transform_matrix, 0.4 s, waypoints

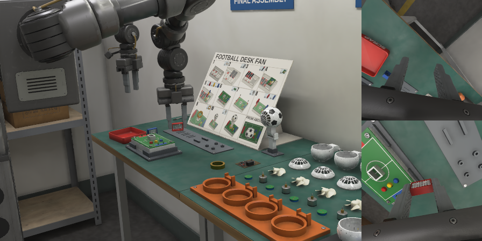R 449 -22 89, 0 0 -100, 97 -24 0, 35. L 411 360 152, 0 0 -100, 78 63 0, 45. Base. Camera -32 -1339 469, 34 91 -25, 93 -37 -6
right matrix: 0.244 0.970 0.005 0.449 0.970 -0.244 0.000 -0.022 0.001 0.005 -1.000 0.089; gripper: 0.035
left matrix: -0.632 0.775 0.003 0.411 0.775 0.632 0.002 0.360 -0.001 0.004 -1.000 0.152; gripper: 0.045
base: 0.000 0.000 0.000

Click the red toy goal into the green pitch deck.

right matrix: -0.096 0.995 0.000 0.389 0.995 0.096 0.006 0.054 0.006 0.000 -1.000 0.088; gripper: 0.030
left matrix: -0.632 0.775 0.004 0.412 0.775 0.632 0.001 0.360 -0.001 0.003 -1.000 0.152
